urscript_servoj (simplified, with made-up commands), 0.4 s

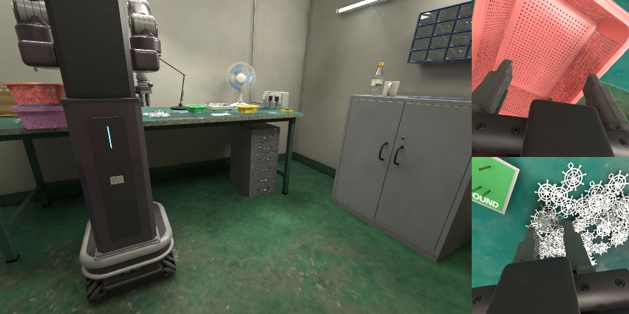R joints 0 52 31 72 -1 25 -36, 492 -193 817, -1 -1 -100, 61 -79 0, 34. L joints 11 7 23 126 0 25 0, 327 239 1013, -1 0 -100, 19 -98 0, 94. Torso joints 768. Base. Camera -1107 -64 963, 84 -43 -32, -45 -89 2
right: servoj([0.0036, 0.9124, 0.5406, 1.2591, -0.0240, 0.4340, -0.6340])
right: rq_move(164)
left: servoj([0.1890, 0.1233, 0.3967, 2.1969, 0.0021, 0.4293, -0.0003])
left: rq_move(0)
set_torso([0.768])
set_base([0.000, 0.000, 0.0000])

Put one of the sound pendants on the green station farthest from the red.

right: servoj([-0.1694, 0.9583, 0.5075, 1.2033, -0.0063, 0.4802, -0.9543])
right: rq_move(179)
left: servoj([0.1890, 0.1228, 0.3967, 2.1974, 0.0041, 0.4292, -0.0021])
set_base([0.000, 0.000, 0.0001])
